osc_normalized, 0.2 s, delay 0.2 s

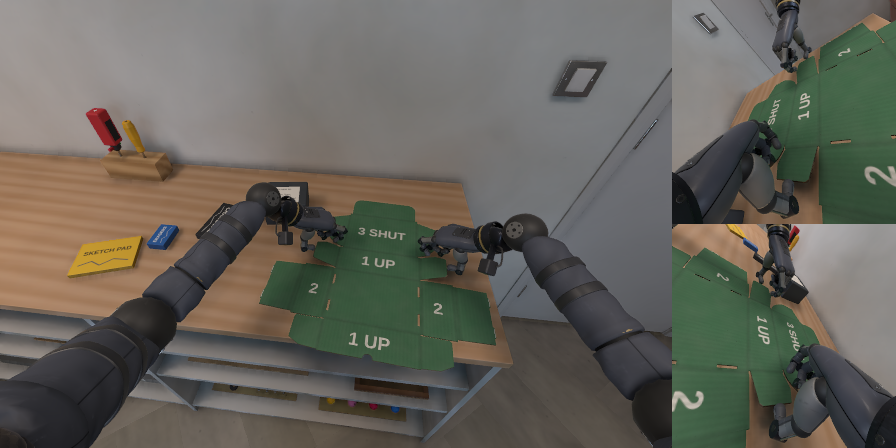R 628 -146 29, 6 10 -99, 50 86 11, 30, tips 14 15 107, 16 76 108, 6 43 74, -10 40 66, -21 39 60. L 630 137 28, 7 -9 -99, -49 86 -11, 30, tips 14 -15 107, 16 -77 108, 6 -44 74, -10 -40 66, -21 -39 60. Base. Camera 128 15 622, 70 13 -70, 18 -98 0

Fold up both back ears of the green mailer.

[0.000, 0.000, 0.000, 0.000, 0.000, 0.000, 0.51, 0.000, 0.000, 0.000, 0.000, 0.000, 0.000, 0.000, 0.000, 0.000, 0.000, 0.000, 0.000, 0.000, 0.000, 0.000, 0.000, 0.000, 0.000, 0.000, 0.000, 0.000, 0.48, 0.000, 0.000, 0.000, 0.000, 0.000, 0.000, 0.000, 0.000, 0.000, 0.000, 0.000, 0.000, 0.000, 0.000, 0.000, 0.000, 0.000, 0.000]
